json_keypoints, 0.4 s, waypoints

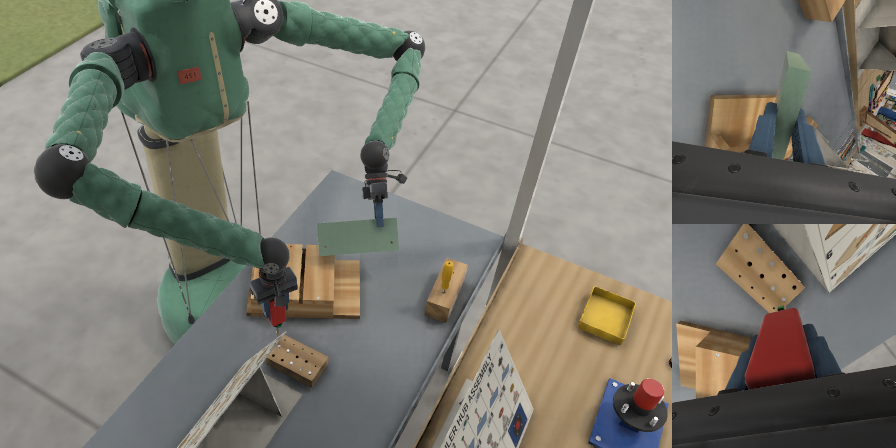R 814 -171 215, 1 0 -100, -13 -99 0, 42. L 696 273 183, 61 -34 -71, 61 -37 70, 18. Base. Camera 1763 -688 1612, -57 42 -71, 58 81 2
{"right": {"points": [813.7, -171.3, 334.7, 818.4, -140.4, 214.8, 810.3, -201.7, 214.6]}, "left": {"points": [622.8, 313.7, 269.2, 707.7, 266.0, 196.6, 684.8, 279.9, 170.4]}, "base": [0.0, 0.0, 0.000]}

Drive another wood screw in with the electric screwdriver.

{"right": {"points": [814.9, -169.7, 318.7, 818.9, -143.7, 198.8, 812.2, -195.2, 198.6]}, "left": {"points": [622.9, 314.1, 268.0, 702.6, 268.6, 190.0, 690.4, 275.9, 175.9]}, "base": [0.0, 0.0, -0.001]}
